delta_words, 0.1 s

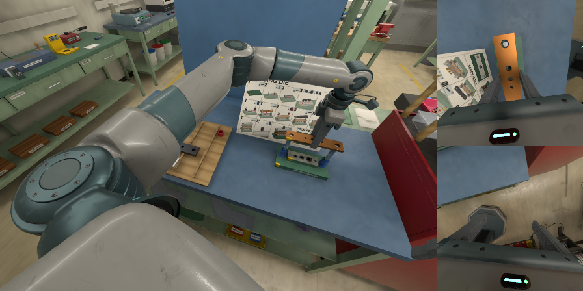R 465 410 16, 0 100 0, 74 0 -67, 128. L 376 485 455, 0 100 0, -33 0 -94, 50. Base. Head 42 48. Camera 642, 0 75 66, 100 0 0

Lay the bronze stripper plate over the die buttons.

R right 0 L down 17 near 1 close 10
